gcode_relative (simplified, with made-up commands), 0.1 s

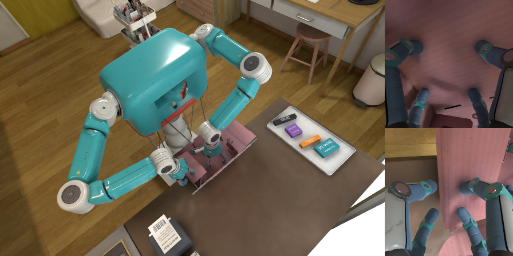R 356 -173 842, 1 28 -96, 74 64 20, 38, tips 0 -29 123, 26 0 122, 0 23 121, -28 0 123. L 362 -19 775, 2 1 -100, -94 -34 -2, 83, tips 0 48 123, 48 0 123, 0 -48 123, -48 0 123. Base. Camera 741 -309 1739, -49 28 -82, 66 74 -14

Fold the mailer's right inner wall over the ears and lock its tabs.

T1 G91 G1 X0.0 Y0.0 Z0.0 A0.0 B0.0 C0.0 S31.7
T2 G91 G1 X0.0 Y0.0 Z0.0 A0.0 B0.0 C0.0 S83.5
